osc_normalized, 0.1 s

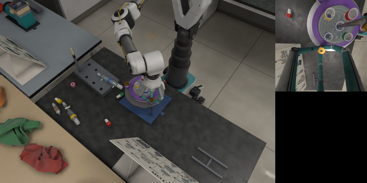R 528 217 175, 0 0 -100, -94 35 0, 20, tips 0 -15 198, 15 7 199, -17 6 199. Base. Camera 971 630 1130, -37 -43 -82, -74 67 -2

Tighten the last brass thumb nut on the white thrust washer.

[0.000, 0.000, 0.000, 0.001, -0.001, -0.021, 0.46, 0.000, 0.000, 0.000, 0.000, 0.000, 0.000, 0.007, 0.001, 0.000, 0.000, 0.000, 0.000]
